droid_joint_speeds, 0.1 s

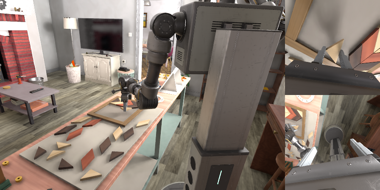R joints 128 6 -85 127 -71 35 -141, 315 -26 550, 0 0 -100, 0 -100 0, 110. L joints 4 6 16 94 25 -100 40, 405 424 64, 0 0 -100, 99 -14 0, 43. Torso joints 902. Base. Camera -700 415 621, 92 -9 -38, -9 -100 4

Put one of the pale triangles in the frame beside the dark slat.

[0.00, -0.01, 0.00, 0.00, 0.00, 0.00, 0.01, 0.00, 0.26, 0.00, -0.68, -0.29, 0.43, 0.06, 1.09, 0.66, 0.000, 0.000, 0.000, 0.00]
